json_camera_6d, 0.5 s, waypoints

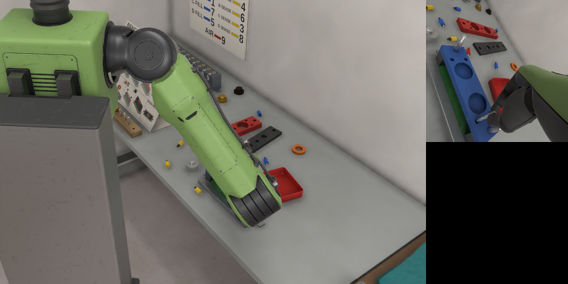R 95 122 1439, 13 82 56, 34 -57 75, 0, tips 17 37 124, 17 55 125, 6 45 63, -10 43 56. Base. Camera 1085, 2 -80 -60
{"arm": {"position": [0.095, 0.122, 1.439], "rotation": [-0.931, -0.095, 0.351, 0.340, -0.570, 0.748], "gripper": 0.000, "thumb": [0.017, 0.037, 0.124], "index": [0.017, 0.055, 0.125], "middle": [0.006, 0.045, 0.063], "ring": [-0.010, 0.043, 0.056]}, "base": [0.000, 0.000, 0.000]}

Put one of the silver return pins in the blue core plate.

{"arm": {"position": [0.094, 0.142, 1.454], "rotation": [-0.939, -0.086, 0.333, 0.321, -0.570, 0.757], "gripper": 0.000, "thumb": [0.018, 0.048, 0.121], "index": [0.018, 0.045, 0.122], "middle": [0.006, 0.045, 0.063], "ring": [-0.010, 0.043, 0.056]}, "base": [0.000, 0.000, 0.000]}
